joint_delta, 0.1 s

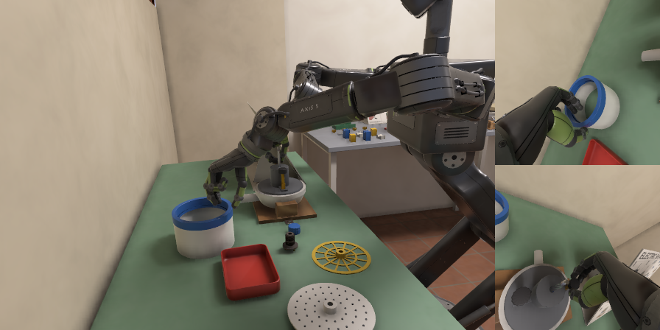R joints 99 6 -97 94 65 -99 115, 493 22 147, 0 1 -100, 87 -49 0, 17, tips 14 30 124, 24 62 126, 6 61 125, -10 42 57, -22 41 52. L joints 108 48 -121 86 75 -37 22, 626 293 127, 16 19 -97, -91 40 -7, 34, tips 15 -22 124, 24 -71 125, 7 -72 125, -10 -40 66, -21 -39 60. Torso joints 393. Base. Camera 519 1033 457, 6 -95 -31, -100 -4 -7

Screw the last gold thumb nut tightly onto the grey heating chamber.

R492426496379572399662485t503523492i497487496m500492496r500500499l500500500 L499499500500498501502499t501500500i500499500m500499500r500500500l500500500 T501 B500500500
